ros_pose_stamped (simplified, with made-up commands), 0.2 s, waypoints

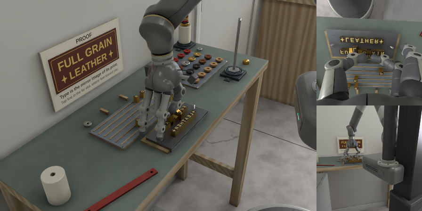R 520 74 55, -11 4 -99, 35 94 0, 7, tips 0 -17 158, 30 94 177, 0 13 160, -30 95 176. Base. Camera 333 833 631, 23 -79 -57, -97 -26 -3
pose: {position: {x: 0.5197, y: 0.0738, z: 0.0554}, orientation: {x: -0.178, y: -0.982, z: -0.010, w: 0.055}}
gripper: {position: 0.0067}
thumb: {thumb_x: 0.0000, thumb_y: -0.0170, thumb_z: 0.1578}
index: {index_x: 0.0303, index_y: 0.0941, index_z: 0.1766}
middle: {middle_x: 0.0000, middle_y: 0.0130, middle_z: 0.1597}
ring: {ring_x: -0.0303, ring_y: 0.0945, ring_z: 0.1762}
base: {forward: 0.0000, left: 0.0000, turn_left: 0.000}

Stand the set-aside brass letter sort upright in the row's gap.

pose: {position: {x: 0.5198, y: 0.0739, z: 0.0533}, orientation: {x: -0.178, y: -0.982, z: -0.010, w: 0.055}}
gripper: {position: 0.0000}
thumb: {thumb_x: 0.0000, thumb_y: -0.0138, thumb_z: 0.1558}
index: {index_x: 0.0303, index_y: 0.0940, index_z: 0.1767}
middle: {middle_x: 0.0000, middle_y: 0.0072, middle_z: 0.1568}
ring: {ring_x: -0.0303, ring_y: 0.0941, ring_z: 0.1764}
base: {forward: -0.0001, left: 0.0000, turn_left: 0.000}
